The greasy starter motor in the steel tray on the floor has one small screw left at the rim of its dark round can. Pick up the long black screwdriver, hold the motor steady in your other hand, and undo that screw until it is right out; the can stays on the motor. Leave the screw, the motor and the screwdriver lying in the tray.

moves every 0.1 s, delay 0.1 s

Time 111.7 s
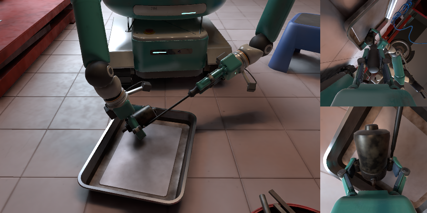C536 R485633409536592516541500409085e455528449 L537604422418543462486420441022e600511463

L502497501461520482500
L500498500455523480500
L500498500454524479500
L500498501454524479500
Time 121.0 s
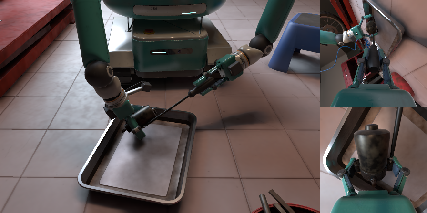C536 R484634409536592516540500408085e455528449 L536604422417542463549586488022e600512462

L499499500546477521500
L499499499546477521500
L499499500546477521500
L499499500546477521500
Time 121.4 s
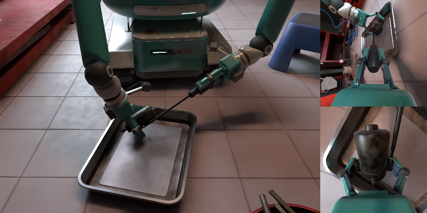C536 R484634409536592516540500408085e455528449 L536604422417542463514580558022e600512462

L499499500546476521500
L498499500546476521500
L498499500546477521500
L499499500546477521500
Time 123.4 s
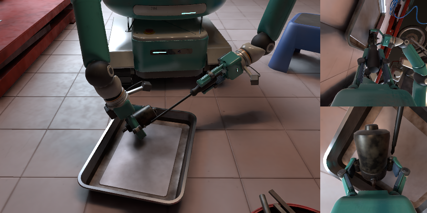C536 R485633409536592516541500409085e455527449 L538603423418542462462409482022e601510463

L500498500454524479500
L500498500454524479500
L500499500453523479500
L500498500453523479500
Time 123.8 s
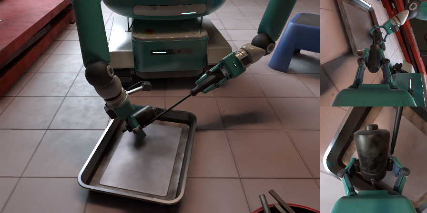C536 R485633409536592516541500409085e455527449 L538603423417542463444438555022e601511463

L500498501454524479500
L500498500454524478500
L500498500453524478500
L500498500453524479500
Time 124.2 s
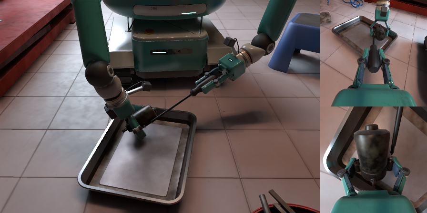C536 R485633409536592516541500409085e455527449 L538603423418542463462507592022e601511463

L500498500454524479500
L500499500454523479500
L500498500454523479500
L500498501454524479500
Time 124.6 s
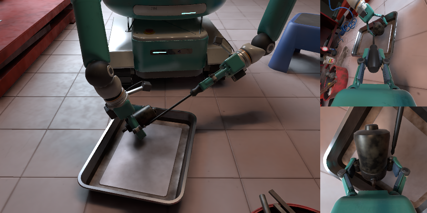C536 R485633409536592516541500409085e455527449 L538604423417542462505572569022e601511463

L500498501453524478500
L500498500453524478500
L500498500454524479500
L500498500454524479500
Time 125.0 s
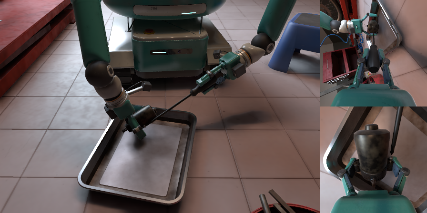C536 R485633409536592516541500409085e455527449 L538603423417542463545589501022e601511463

L500498500454523479500
L500498500456522480500
L500499500466517484500
L499499500478511490500
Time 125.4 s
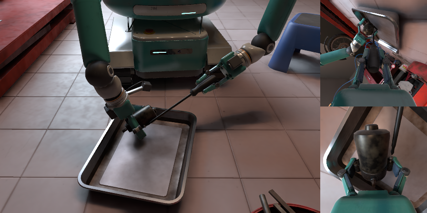C536 R485633409536592516541500409085e455527449 L538603423417542463556552435022e601511463

L497499499489506495500
L496500499
L496500499
L497500498
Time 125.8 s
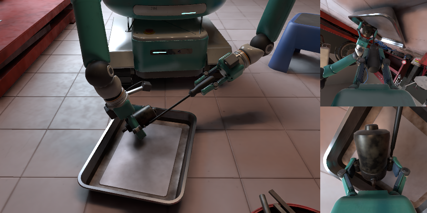C536 R485633409536592516541500409085e455527449 L537604422417542463554538425022e600511463

hold
L498499500
L498499500
hold
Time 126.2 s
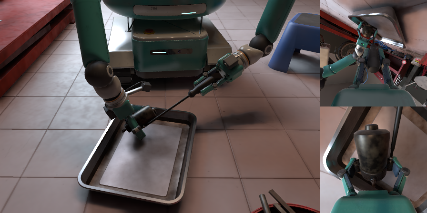C536 R484633409536592516540500408085e455528449 L536604422417542463554538425022e600512463

L499499500503498501500
L499499500518490508500
L499499500535482516500
L499499499544478520500
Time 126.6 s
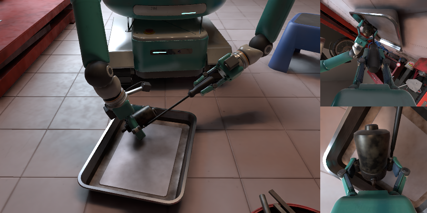C536 R484634409536592516540500408085e455528449 L536604422417542463556555438022e600512462

L499499499546477521500
L499499500546476521500
L499499500546476521500
L499499500546476521500
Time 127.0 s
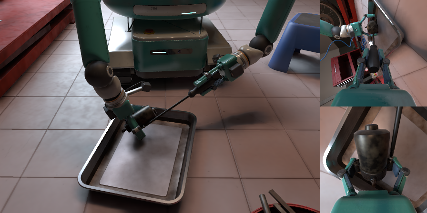C536 R484634409536592516540500408085e455528449 L536604422417542463543590507022e600512462

L499499500546476521500
L499499500546476521500
L499499499546477521500
L499499500545477521500
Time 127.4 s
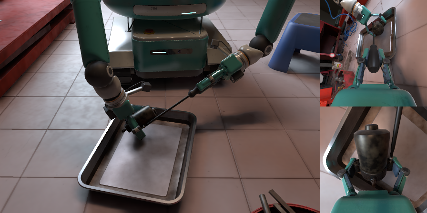C536 R484634409536592516540500408085e455528449 L536604422417542463503569572022e600512463

L499499500545476520500
L499499500546476521500
L499499499546477521500
L499499500546477521500
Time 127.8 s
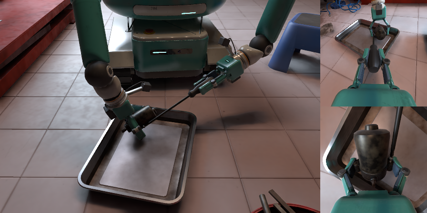C536 R484634409536592516540500408085e455528449 L536604422417542463466515593022e600512463

L498498500546476521500
L498498500546476521500
L499499500546477521500
L499499500546477521500
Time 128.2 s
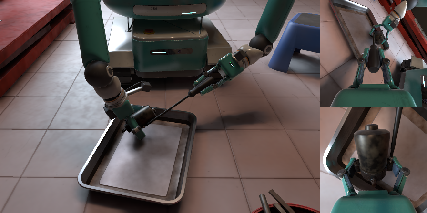C536 R484633409536592516540500408085e454528449 L536604422417542463444445562022e600512462

L499499500546476521500
L499498500546476521500
L499499500545477521500
L499498499545477521500
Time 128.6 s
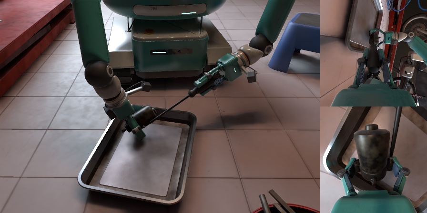C536 R485633409536592516540500408085e455528449 L536604422417542463461409483022e600512463

L499498500542478519500
L503496501521489509500
L506495503496502498500
L506496502474513489500
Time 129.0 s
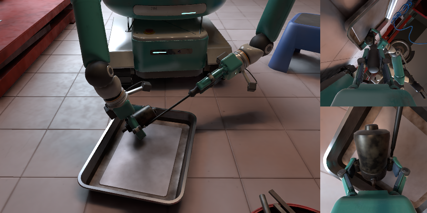C536 R485633409536592516541500409085e455528449 L537604422418543463485420441022e600511463

L502497501460520482500
L500498501455523479500
L500498501454524479500
L500498500454524479500
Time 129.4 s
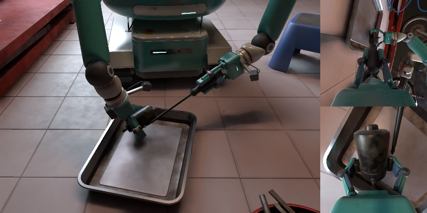C536 R485633409536592516541500409085e455527449 L538603423418543463454411501022e601510463

L500498500454524479500
L500498500453524479500
L500498500453524479500
L500498500454523479500
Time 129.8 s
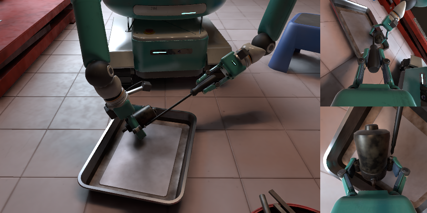C536 R485633409536592516541500409085e455527449 L538603423417542463445453569022e601511463

L500498500454523479500
L500499500453524478500
L500499500453524478500
L500498500454524479500
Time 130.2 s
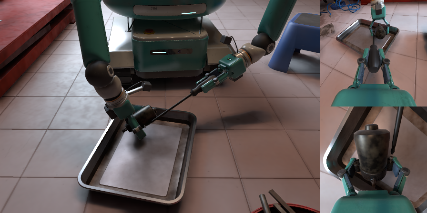C536 R485633409536592516541500409085e455527449 L538604423418542463472526592022e601511463

L500498501454524479500
L500498501454524479500
L500498500454523479500
L500498500453523479500
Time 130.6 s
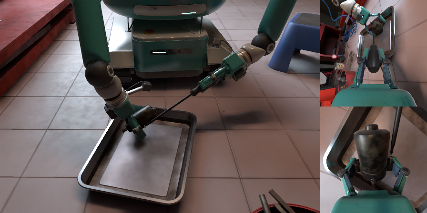C536 R485633409536592516541500409085e455527449 L538604423417542463517582555022e601511463

L500498500453524479500
L500498500454524478500
L500498500454524478500
L500498500454524479500
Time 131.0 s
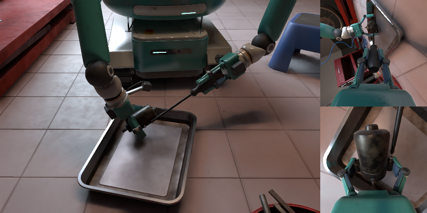C536 R485633409536592516541500409085e455527449 L538603423418542463551584482022e601511463

L500498500455523480500
L499498500466517485500
L498499500478511490500
L497500499489505495500
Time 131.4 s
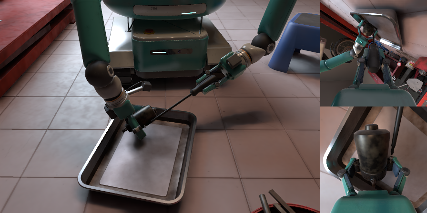C536 R485633409536592516541500409085e455527449 L538603423417542463554544429022e601511463

L497500499
L497500499
L496500498500500500500
hold
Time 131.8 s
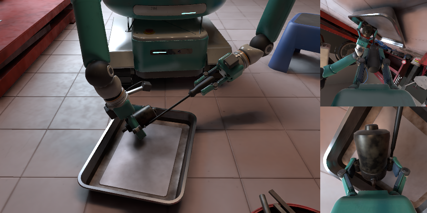C536 R485633409536592516541500409085e455527449 L537604422417542463554538425022e600511463

hold
hold
L499499500519490509500
L499499500538480518500
L499498500546476521500
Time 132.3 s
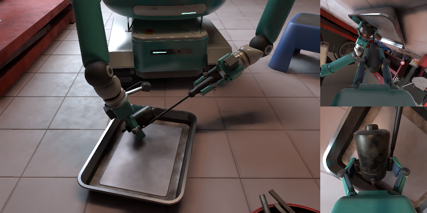C536 R484633409536592516540500408085e454528449 L536604422417542463555548432022e600512463

L499498499547476521500
L499499499547476522500
L499499500547476522500
L499499500547475522500
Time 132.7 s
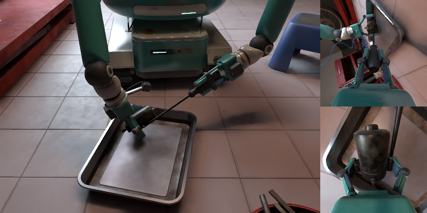C536 R484633409536592516540500408085e455528449 L536604422417542463546589500022e600512462

L499498500547476522500
L499498500547476522500
L499498500547476522500
L499499500547475522500
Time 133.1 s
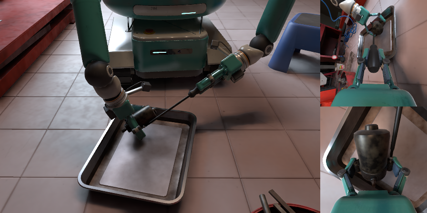C536 R485633409536592516540500408085e454528449 L537604422417542463506572569022e600512463

L499499500547475522500
L499499500547476522500
L499498500547476522500
L499498500547476522500
